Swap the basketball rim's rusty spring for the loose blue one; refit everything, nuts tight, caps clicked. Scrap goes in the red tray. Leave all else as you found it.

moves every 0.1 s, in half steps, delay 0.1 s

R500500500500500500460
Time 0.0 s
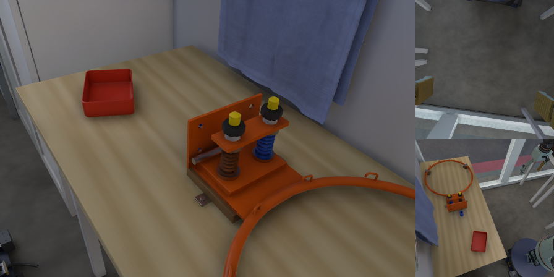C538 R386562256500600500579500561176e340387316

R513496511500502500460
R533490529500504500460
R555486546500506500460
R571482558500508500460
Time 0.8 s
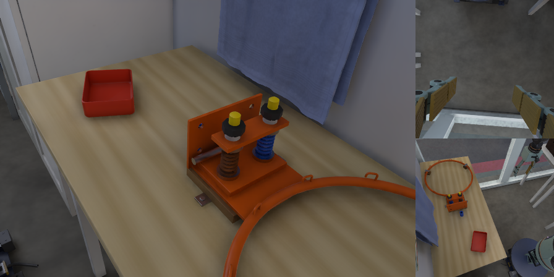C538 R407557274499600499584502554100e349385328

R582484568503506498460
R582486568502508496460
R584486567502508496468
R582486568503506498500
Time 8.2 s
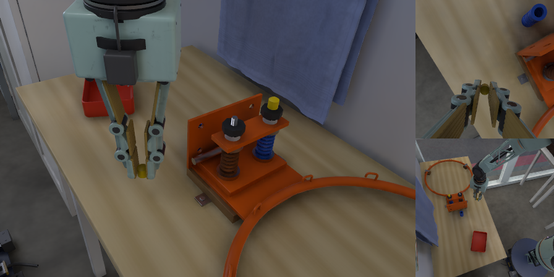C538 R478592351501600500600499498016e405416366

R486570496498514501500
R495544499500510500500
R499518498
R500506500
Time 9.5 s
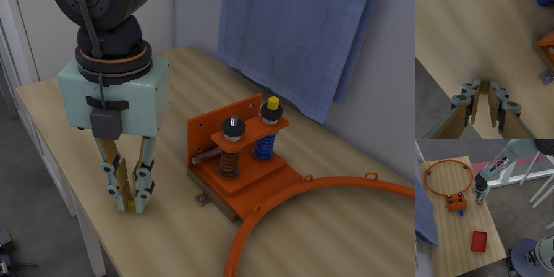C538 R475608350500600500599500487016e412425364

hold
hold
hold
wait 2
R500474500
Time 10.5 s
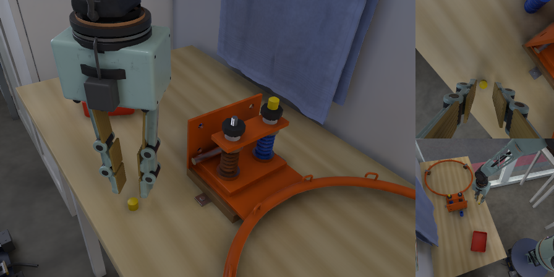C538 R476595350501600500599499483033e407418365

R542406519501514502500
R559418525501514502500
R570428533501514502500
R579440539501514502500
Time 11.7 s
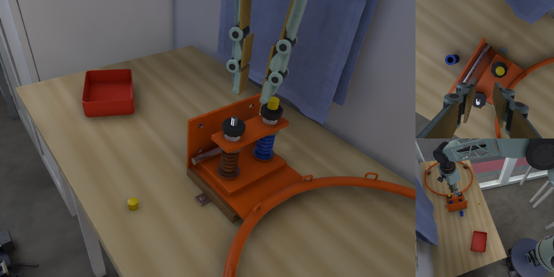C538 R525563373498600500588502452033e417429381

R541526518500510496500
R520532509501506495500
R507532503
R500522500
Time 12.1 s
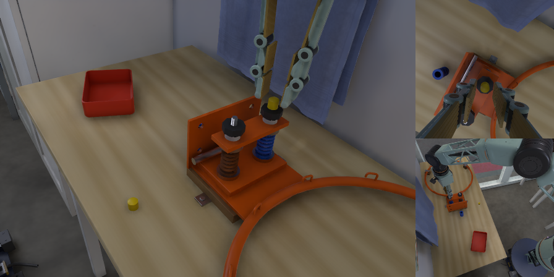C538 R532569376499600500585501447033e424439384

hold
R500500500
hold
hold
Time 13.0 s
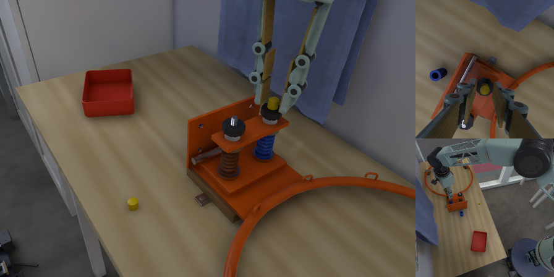C538 R532570376500600500585500447026e424439383

hold
hold
hold
hold
hold
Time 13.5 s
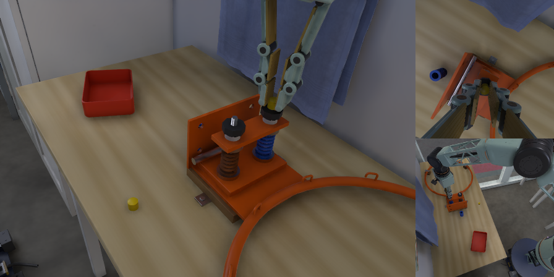C538 R532570376500600500585500447016e424439383

hold
R500486500
R500472500
R500460500
R499470503500502500500
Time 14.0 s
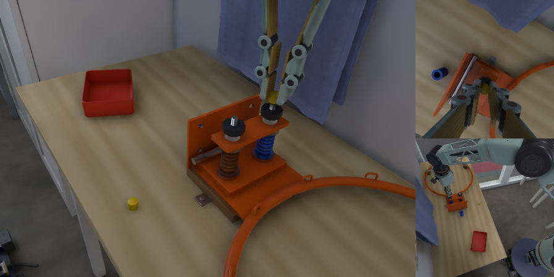C538 R532566376501600500585500447016e423438383

R487484513501506502500
R471494526500512500500
R453514542498514501500
R438528556498514501500
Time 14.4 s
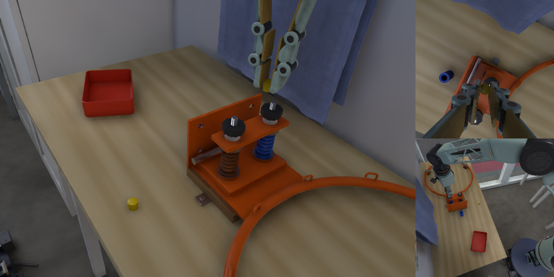C538 R528564380501600500581499442016e420433385

R435540562500516500500
R433542563501516502500
R435550559502516503500
R439556557502514503500
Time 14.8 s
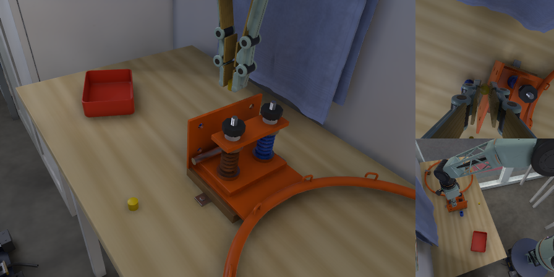C538 R514573393502600499574498433016e414424392

R443562553502514503500
R446568550501516502500
R452578545501516502500
R458580539501516502500
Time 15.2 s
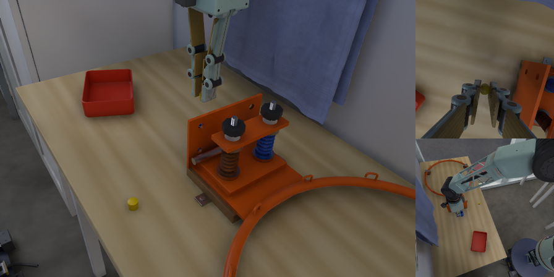C538 R502587405501600499565499424016e413423399

R470584527501516502500
R480582517503514501500
R491562508502510499500
R497540502502508499500
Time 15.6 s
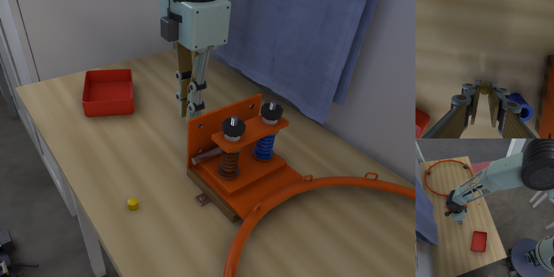C538 R496605410499600500556500417016e418430404

R500516500
hold
hold
R500502500500500500517
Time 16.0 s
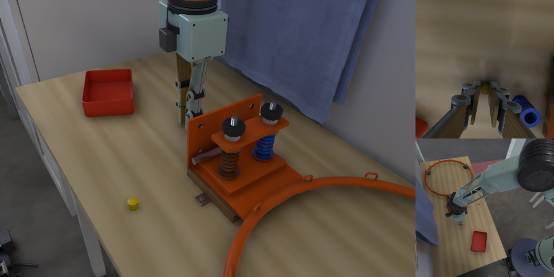C538 R495608410500600500554500416016e420433404

hold
hold
hold
hold
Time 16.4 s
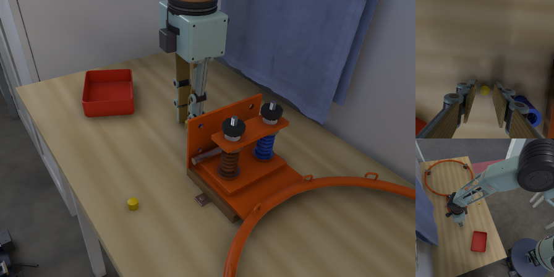C538 R495608410500600500554500416033e420433404

hold
R500474500500500500514
R500444500500502500500
R505414497500506500500
R513404490500510500500
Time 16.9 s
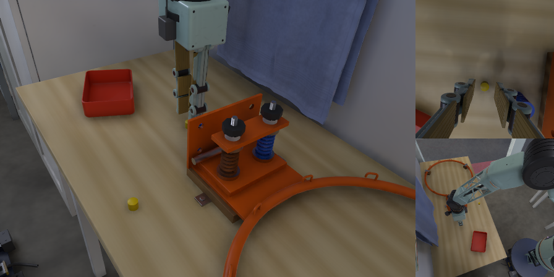C538 R495600410500600500553500415046e418429404

R525402476500512500500
R535404465499514503500
R551418453499514503500
R562430444501514502500
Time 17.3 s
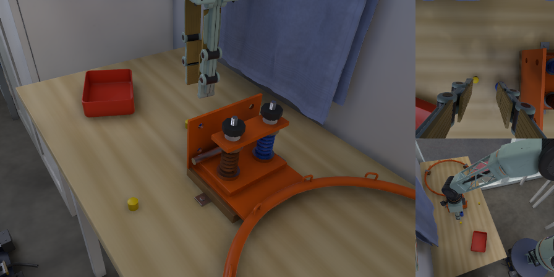C538 R502579404500600500545500411047e411419400

R569446436500514500500
R575460430500514500500
R580472427500514500500
R581484424497512499500
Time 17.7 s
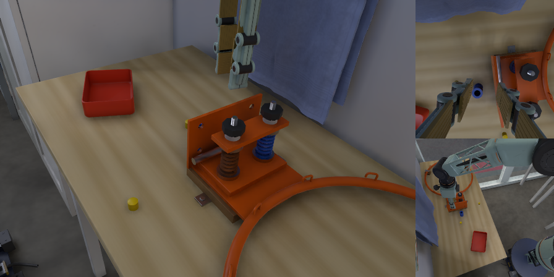C538 R517567391499600501536501407047e414423392

R573496431499512498500
R562508444498512497500
R540526462498510497500
R517540485498506497500
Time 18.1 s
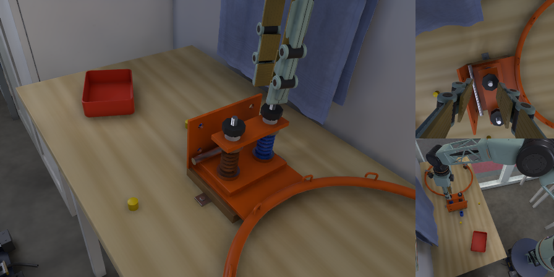C538 R531567377499600501527501404047e422436384

R506546494
R502538499
R500522500
hold
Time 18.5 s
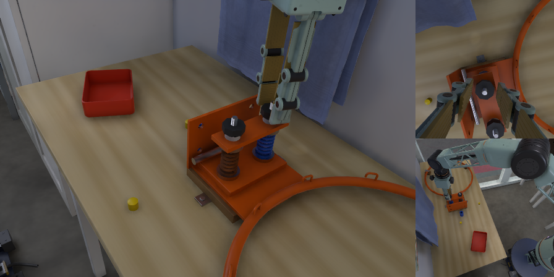C538 R532575376500600500526500403047e425442383

hold
hold
R502502499500500500460
R502500499500500500460
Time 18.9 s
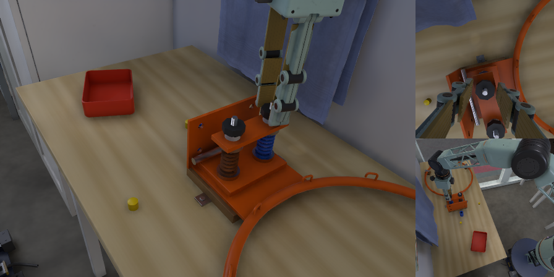C538 R532575376500600500526500403047e425441383

R500500500500502500460
R500500500500502500460
R500500500500500500490
R500500500500500500490
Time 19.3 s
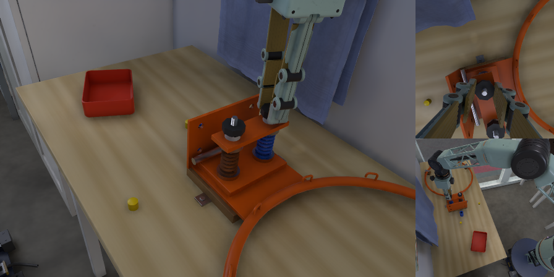C538 R532575376500600500525500403034e425442383

R500500500500494500490
R500500500500466500500
R500500500500436500500
R500500500500422500500
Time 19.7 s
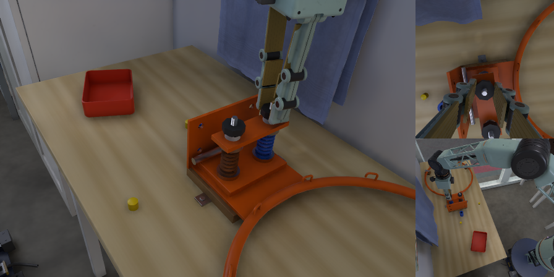C538 R532575376500600500541500409033e425442383

R500500500500420500500
R500500500500420500500
R500500500500420500500
R500500500500420500500
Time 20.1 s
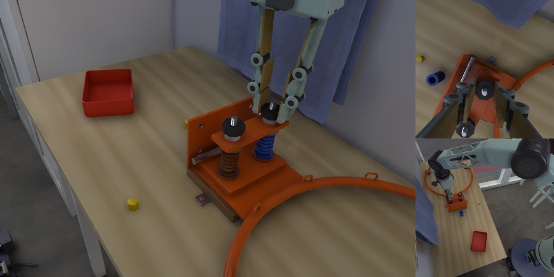C538 R532575376500600500586500449033e425442383

R500498500500420500500
R500498500500420500500
R502498499500420500500
R502498499500422500500
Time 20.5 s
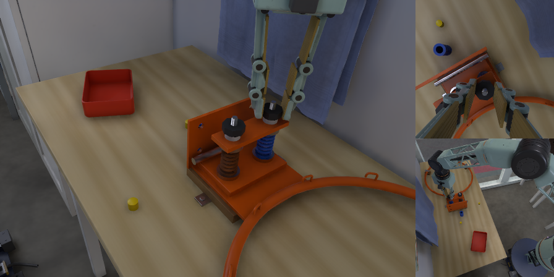C538 R532575376500600500600500507033e425441383

R502498499500422500500
R502498499500420500500
R502498499500420500500
R502498499500420500500
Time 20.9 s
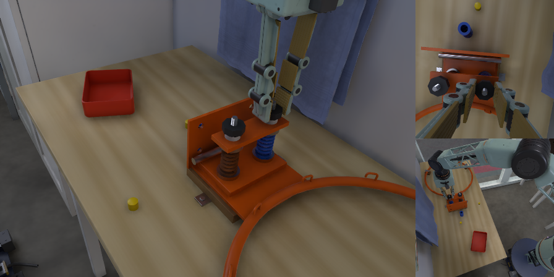C538 R532575376500600500578500562033e425441383

R502498499500420500500
R502498499500420500500
R502498499500420500500
R502498499500420500500
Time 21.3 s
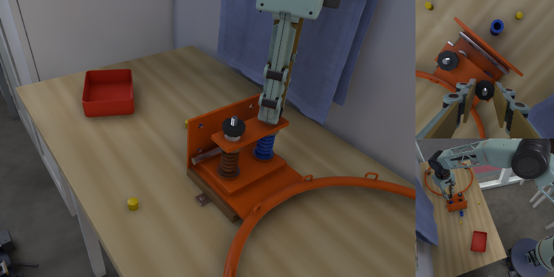C538 R532575376500600500529500596033e425441383

R502498499500422500500
R502496499500422500500
R503496501500420500500
R503496501500420500500
